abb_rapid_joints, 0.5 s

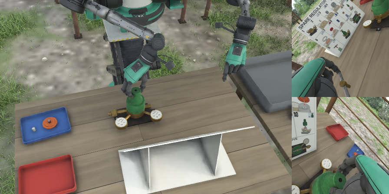R joints 134 17 -125 93 98 -94 135, 525 -126 159, 0 0 -100, 30 -95 0, 30, tips 20 23 124, 24 69 125, 6 67 125, -10 43 56, -22 42 51. L joints 72 78 -55 110 91 -64 -5, 504 288 142, -1 0 -100, -82 58 1, 43, tips 16 -8 125, 15 -85 125, 6 -45 63, -10 -43 56, -22 -42 51. Torso joints 228. Base. Camera 1217 -322 982, -61 21 -76, 28 96 4
T_ROB_R: MoveAbsJ [133.7,17.1,-125.4,93.0,97.8,-94.5,135.0], vmax, fine, tool0;
T_ROB_R: g_MoveTo 30.3;
T_ROB_R: Set_thumb [20.3,22.6,124.3];
T_ROB_R: Set_index [24.0,68.8,125.0];
T_ROB_R: Set_middle [5.6,67.0,124.7];
T_ROB_R: Set_ring [-10.0,43.3,55.6];
T_ROB_R: Set_little [-22.0,41.6,50.5];
T_ROB_L: MoveAbsJ [71.7,77.5,-55.2,110.3,90.9,-63.7,-4.6], vmax, fine, tool0;
T_ROB_L: g_MoveTo 42.6;
T_ROB_L: Set_thumb [16.3,-7.5,124.6];
T_ROB_L: Set_index [14.9,-85.4,125.4];
T_ROB_L: Set_middle [6.1,-44.8,62.9];
T_ROB_L: Set_ring [-10.4,-43.4,55.7];
T_ROB_L: Set_little [-21.9,-41.6,51.1];
Set_torso [227.8];
Set_base [0.0,0.0,0.0];

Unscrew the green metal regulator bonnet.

T_ROB_R: MoveAbsJ [134.7,18.9,-125.3,96.5,94.8,-92.1,131.2], vmax, fine, tool0;
T_ROB_R: g_MoveTo 15.0;
T_ROB_R: Set_thumb [12.8,56.0,112.1];
T_ROB_R: Set_index [21.7,50.7,119.1];
T_ROB_R: Set_middle [5.1,51.8,117.8];
T_ROB_R: Set_ring [-10.0,42.8,55.7];
T_ROB_R: Set_little [-21.4,41.1,50.9];
T_ROB_L: MoveAbsJ [71.8,77.6,-55.2,110.5,90.9,-63.7,-4.5], vmax, fine, tool0;
T_ROB_L: g_MoveTo 27.5;
T_ROB_L: Set_thumb [17.0,-20.9,124.3];
T_ROB_L: Set_index [16.4,-73.0,125.4];
T_ROB_L: Set_middle [6.1,-44.9,62.8];
T_ROB_L: Set_ring [-10.6,-43.7,55.4];
T_ROB_L: Set_little [-21.2,-40.9,51.3];
Set_base [0.2,0.1,0.0];
